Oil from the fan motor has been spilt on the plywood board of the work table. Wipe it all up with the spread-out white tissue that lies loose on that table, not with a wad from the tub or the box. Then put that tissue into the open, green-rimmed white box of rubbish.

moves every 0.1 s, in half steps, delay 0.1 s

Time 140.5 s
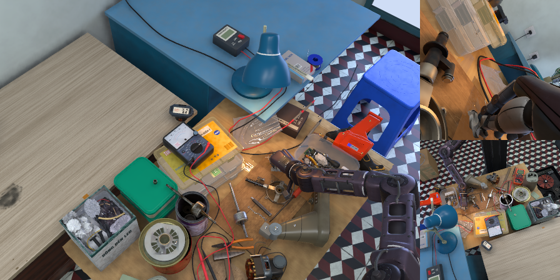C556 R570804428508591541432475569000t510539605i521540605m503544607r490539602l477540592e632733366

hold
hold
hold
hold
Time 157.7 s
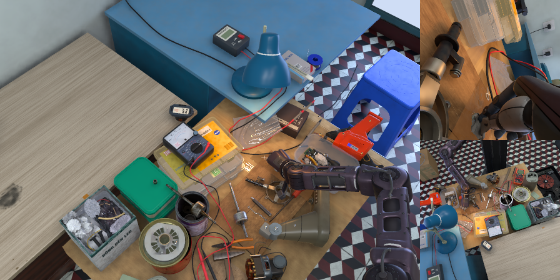C556 R571804428528588538430492571000t510539605i518542605m503544608r490539602l477540592e626730370

R499498501
hold
R499498501
R499500501
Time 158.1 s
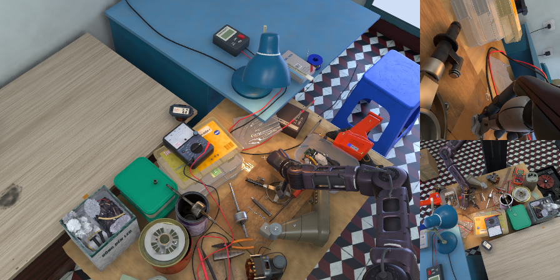C556 R571804428528588538430492571000t510539605i518542605m503544608r490539602l477540592e626730370

R499500501
R497498500
R499498501t504513496i498491497m500492496
R497498503t503509497i499493497m500493496
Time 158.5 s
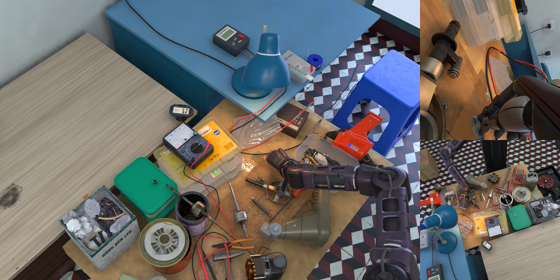C556 R571804428528588538430492571000t510539605i518542605m503544608r490539602l477540592e626730370

hold
R499498501
R499498501t504511497i498492497
R499498501i498492497
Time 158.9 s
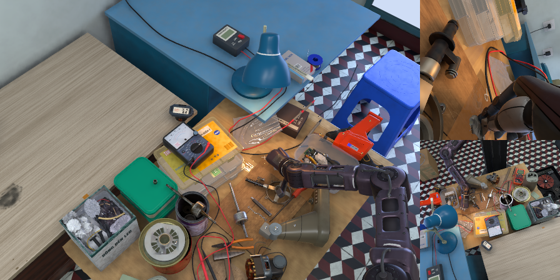C556 R571804429528588538430492571000t510538605i519542605m502543607r490539602l477540592e625730370

R499498501
R500498503
Rt504512496
R501500501
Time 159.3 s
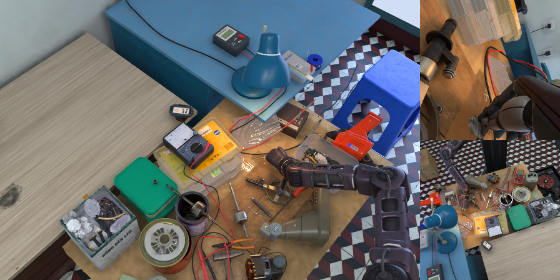C556 R570804430528588538430492571000t510538605i518542605m502543607r490539602l477540592e625730370

R501500501t504513496i499491497
R503500503
R503498503
Rt504515495i497490496m502493496
